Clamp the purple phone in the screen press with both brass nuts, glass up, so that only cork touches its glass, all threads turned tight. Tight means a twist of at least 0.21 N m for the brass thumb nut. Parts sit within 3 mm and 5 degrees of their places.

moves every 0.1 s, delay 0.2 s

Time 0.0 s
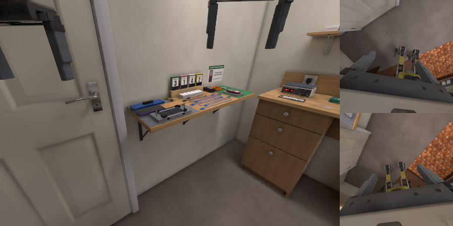C525 R536496326500600500600500492110e560476267 L441509309500600500600500492110e404477251 E505525

hold
R502505497 L498504493e492505497
R504514492e522496491 L495511482e482510490
R505522487e535497488 L492517469e475515481
R506528483e542501489 L490522460
R507532480e543505490 L488525456
R508533480e538507489 L487526455
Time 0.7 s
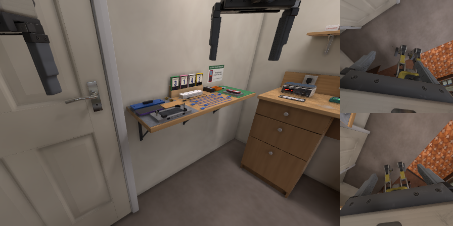C525 R538503322500600500600500492110e568475263 L438514299500600500600500492110e397481247 E505525

R507530482e530507491 L489523459
R505524485e524509496 L491519467
R503516490e516508499 L494512479
Re507504500 L497505491
hold
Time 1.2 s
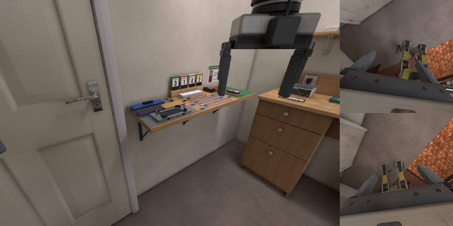C525 R542519313500600501600500492110e587478259 L433526279500600501600500492110e382496235 E505525

R501500500
hold
B503500502
B509500506
B518500512
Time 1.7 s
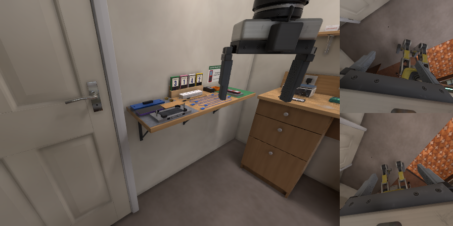C525 R542520312500600500600500492110e589479259 L432527277500600500600500492110e381498234 E505525

B528501519
B537501525
R499500502 B545501531
L500500500 B552501535
B557502539
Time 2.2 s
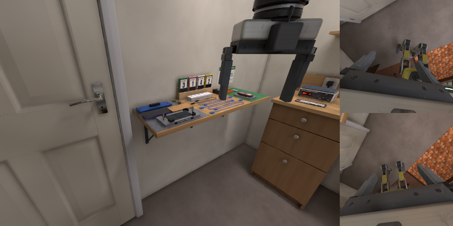C525 R542519312500600500600500492110e589479255 L432527278500600500600500492110e381498233 E505525

B562503543
B566503545
B568503547
B569503548
R499500500 B569503548
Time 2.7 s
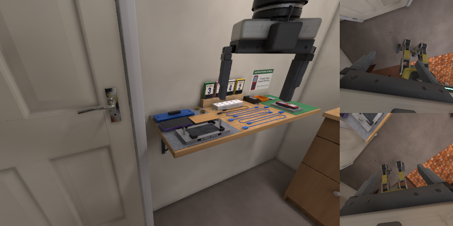C525 R542519312500600500600500492110e589479254 L432527277500600500600500492110e381498232 E505525

B568503546
B565503544
B561502542
B556502538
B550502534
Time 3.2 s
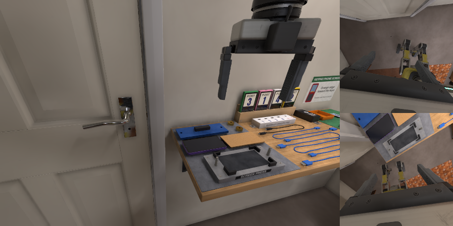C525 R542519312500600500600500492110e589479254 L432527277500600500600500492110e381498232 E505525

R500500499 B542501529
B534501524
B526500518
R501499499 L500500500 B517500512
B508500505
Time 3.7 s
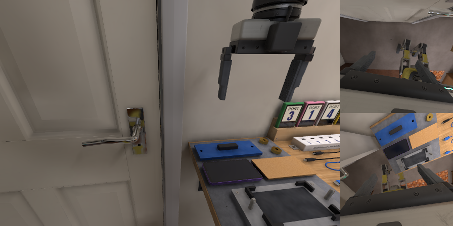C525 R542520312500600500600500492110e588479257 L432527277500600500600500492110e381498233 E505525

hold
hold
hold
hold
hold
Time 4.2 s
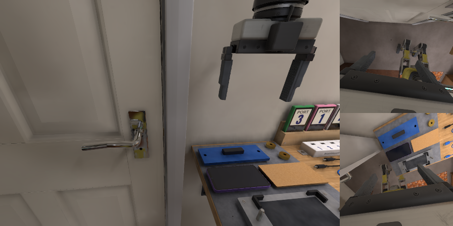C525 R542519312500600500600500492110e588479259 L432527278500600500600500492110e381498234 E505525

E487505
E460514
E426526
E396536
E377542
E375543
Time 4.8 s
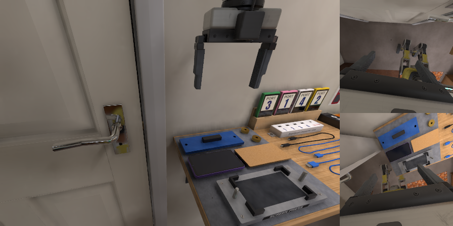C529 R525518319500600500599500511110e580478275 L423525264500600500599500511110e381496212 E494529

E389538
E418528
hold
hold
hold
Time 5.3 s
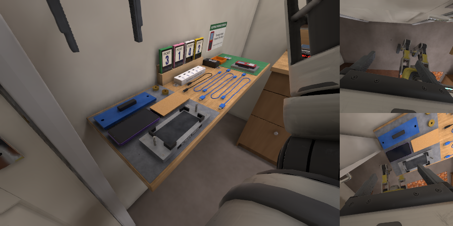C540 R469513319500600500577500564110e539473313 L414520217500600500577500564110e408492150 E461540

hold
hold
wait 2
R501513501500491500469
R501525502500480500500
R501531504500473500500
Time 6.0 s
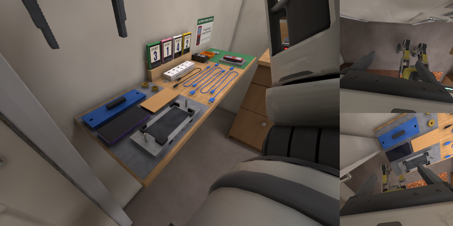C541 R465512317500600500574500567110e535472315 L415520214500600500574500567110e411491147 E458541

R501530503500469500500e503515514
R501529502500467500500e503514513
R501527502500466500500e502515513
R501526503500466500500e502516513
R502525503500466500500e501515512
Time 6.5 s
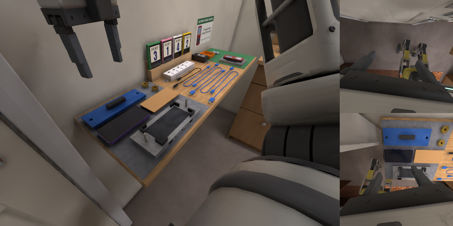C541 R465527319500600500534500594079e537480322 L415520214500600500574500567110e411491147 E458541

R501525502500467500500e501515511
R501525502500467500500e500516510
R501526502500467500500e500516510
R501527502500466500500e500516510
R501531502500466500500e499517510
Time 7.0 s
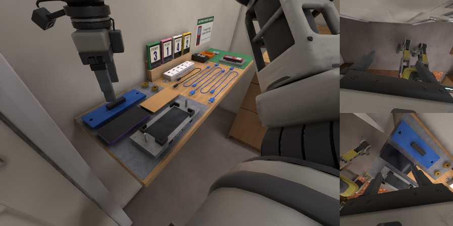C541 R466541320500600500471500596079e538488329 L415520214500600500574500567110e411491147 E458541

R501534502500468500500
R501534501500477500500
R501530501500487500500
R500520500
R500510500500499500500
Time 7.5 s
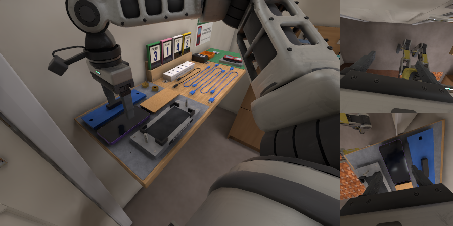C541 R466558321500600500424500565079e537498334 L415520214500600500574500567110e411491146 E458541

R500503500
hold
hold
R500510500
R500518500
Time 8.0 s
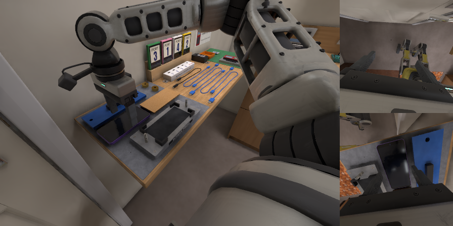C541 R466564321500600500421500562079e537501335 L415520214500600500574500567110e411491147 E458541

R500516500e498503501
R500508500
hold
hold
R500500501500500500487
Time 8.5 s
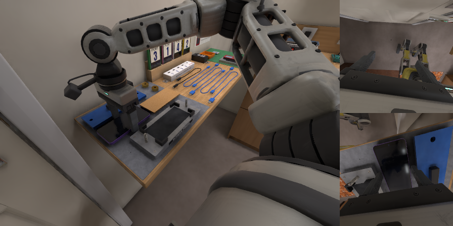C541 R466570321500600500421500562079e536502336 L415520214500600500574500567110e411491147 E458541

hold
hold
R500500500
R500500500500500500494
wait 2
R500488500
R502475500501500500500
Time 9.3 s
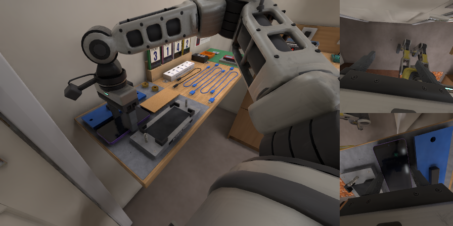C541 R466570321500600500421500562072e536502336 L415520214500600500574500567110e411491147 E458541

R512467500502500501500
R526468501502500501500
R539479502502500501500e543497496
R547492502502500501500e550505495
R551500501502500501500e553514494
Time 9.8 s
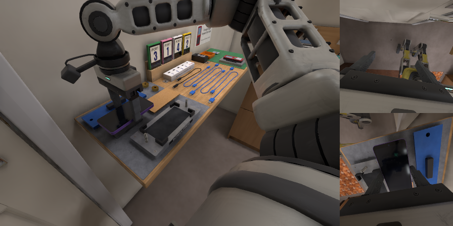C541 R472558321499600502421498562072e543499334 L415520214500600500574500567110e411491147 E458541

R549503501e551521493
R538511501501500500500e539520493
R524517501
R512514501
R504508500
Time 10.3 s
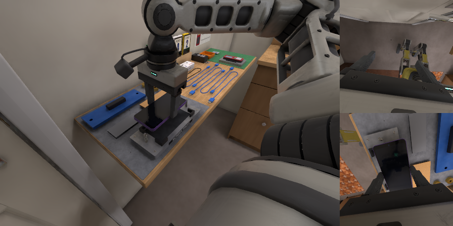C541 R496558322497600505421494562072e569506331 L415520214500600500574500567110e411491147 E458541

R500504500
R499502500
R500501500
hold
hold
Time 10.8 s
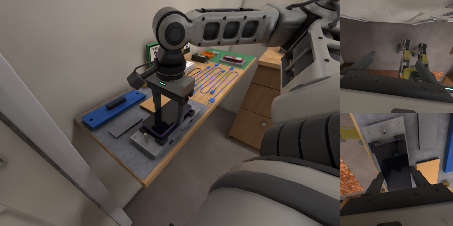C541 R499563322497600505421495562072e572509331 L415520214500600500574500567110e411491146 E458541

hold
R499500499
R499502498
R500503497
R502503496499500501500
R502502497498500501500
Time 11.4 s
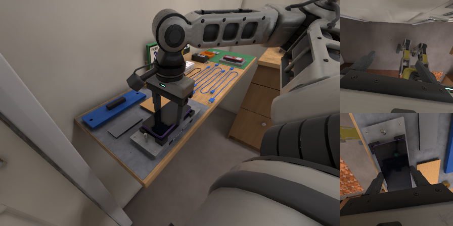C541 R499564322497600505421495562072e572509331 L415520214500600500574500567110e411491146 E458541

R502503499498500500500
R501505500498500499500
R500506500498500498500
R500506499498500497500
R500505499498500498500
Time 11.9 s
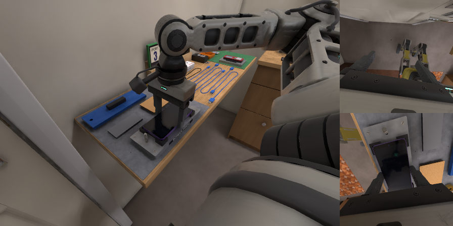C541 R500566321497600502421496562072e573511331 L415520214500600500574500567110e411491146 E458541

R500503500499500499500
hold
hold
R500500500500500500510
hold
hold
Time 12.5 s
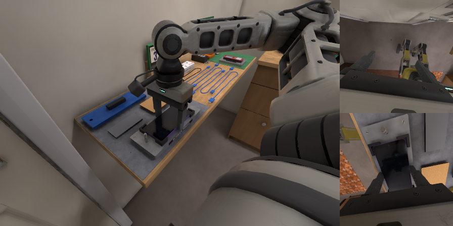C541 R500568321500600500421500562072e571511331 L415520214500600500574500567110e411491147 E458541

hold
R500499500
R500489501
R500478503
R496476516
R492479531e493491500
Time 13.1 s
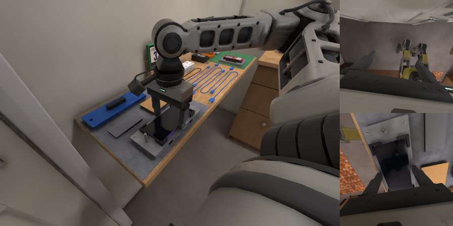C541 R500566321500600500421500562082e571510331 L415520214500600500574500567110e411491146 E458541

R490488542e490492502
R489496547
R488502548
R489506547
R492513534
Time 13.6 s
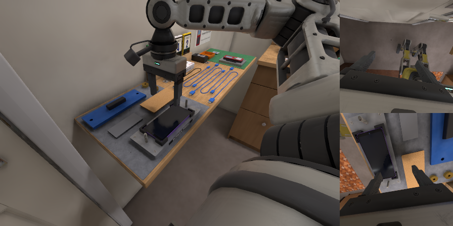C541 R496557338500600500421500562082e567507332 L415520214500600500574500567110e411491147 E458541

R495520518
R498517508
R499509504
R500504501
hold
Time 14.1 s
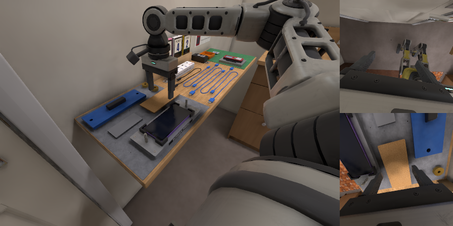C541 R492564353500600500421500561082e562509335 L415520214500600500574500567110e411491146 E458541

R500500500
hold
R500501500
R500508500
R500515500e499500500
R500514500e500501500
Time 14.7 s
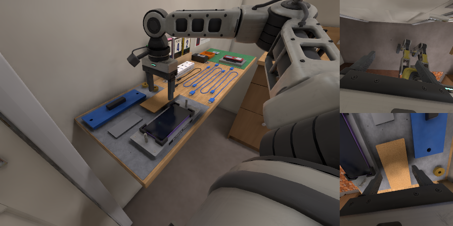C541 R492565353500600500421500562082e562510335 L415520214500600500574500567110e411491147 E458541

R499507500
hold
hold
R500500500500500500487
hold
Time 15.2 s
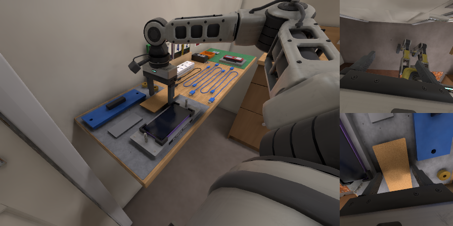C541 R492570354500600500421500562082e561510335 L415520214500600500574500567110e411491147 E458541

hold
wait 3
R500488500
R501475498
R503468488501500500500
R506469476502500501500
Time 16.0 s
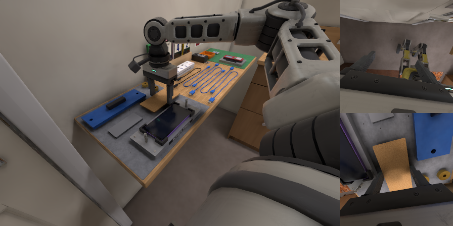C541 R492568353500600500421500562071e561510335 L415520214500600500574500567110e411491146 E458541

R509480463502500501500
R511493455502500501500e518497492
R511501452502500501500
R511504454502500501500
R509511464
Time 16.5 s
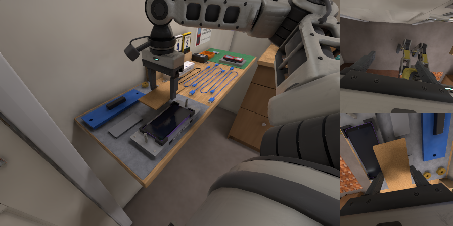C541 R495556339498600503421496561071e568507332 L415520214500600500574500567110e411491147 E458541

R506517477
R502515489
R500509496
R500504500
R500502501
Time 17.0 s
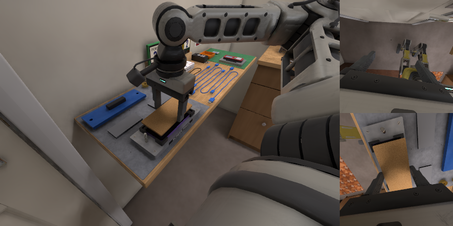C541 R499562323497600506421494561071e572509331 L415520214500600500574500567110e411491147 E458541

R500501500
hold
R500500500
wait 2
R500502499
R499504497
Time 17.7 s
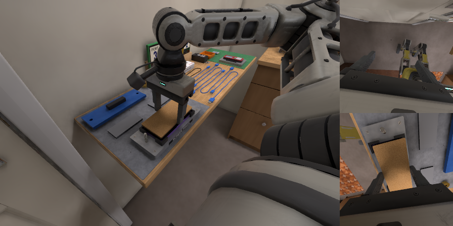C541 R499563322497600505421495561071e572510331 L415520214500600500574500567110e411491147 E458541

R500504497499500500500
R502503497498500501500
R502503498497500500500
R501503499496500497500
R500503500497500496500
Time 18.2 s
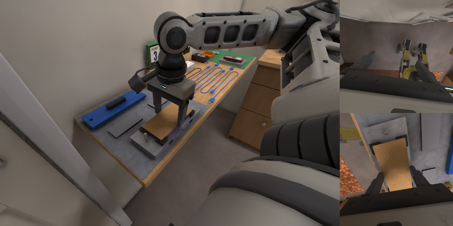C541 R500565321497600503421495562071e572510331 L415520214500600500574500567110e411491147 E458541

hold
hold
hold
R500500500500500500511
hold
hold
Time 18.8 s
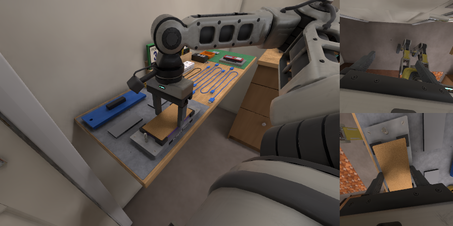C541 R500565321500600500421500562071e571510331 L415520214500600500574500567110e411491147 E458541

hold
hold
R498493501
R496482502500500500460
R485479507500500500460e486484501
R470484514500500500463
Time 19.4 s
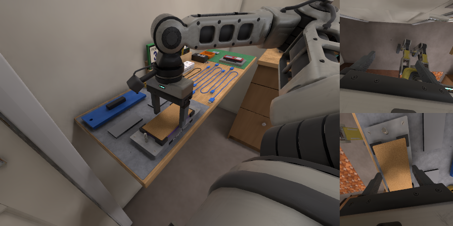C541 R499564321500600500421500562082e571510331 L415520214500600500574500567110e411491147 E458541

R459491519
R456497520
R455499520e457489505
R454500521500499501500
R454501521
